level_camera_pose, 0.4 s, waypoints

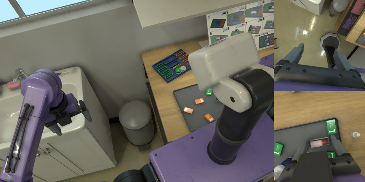R 387 1001 701, -8 93 37, 97 -1 24, 73. L -295 623 321, 0 100 0, 92 0 40, 94. Base. Camera 1827, -12 82 56, 99 14 0
R597750425492593537597499524073 L426656330500600500592500540094 B500500500

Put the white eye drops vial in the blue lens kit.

R597750425491593537597499524066
